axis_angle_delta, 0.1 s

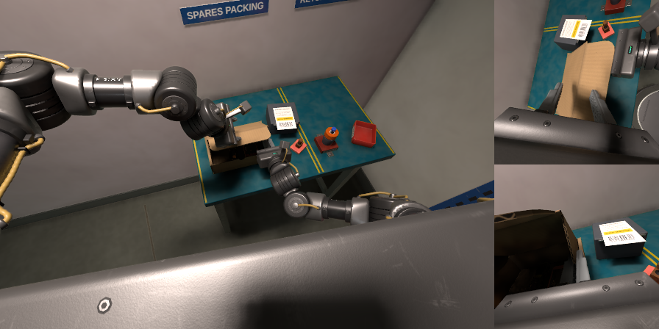R 574 -160 91, 97 7 -21, 8 -100 0, 2. L 541 -47 208, 46 -38 -80, -88 -7 -47, 52. Base. Camera 115 -11 741, 48 -8 -87, -17 -99 0

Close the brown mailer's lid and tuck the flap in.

right position: 0.1 0.0 0.1; rotation: 0.20 0.96 -0.18 0.5; gripper: 0.0
left position: 0.2 0.1 -2.5; rotation: 0.17 0.98 0.00 0.5; gripper: 5.2
base: 0.0 0.0 0.0
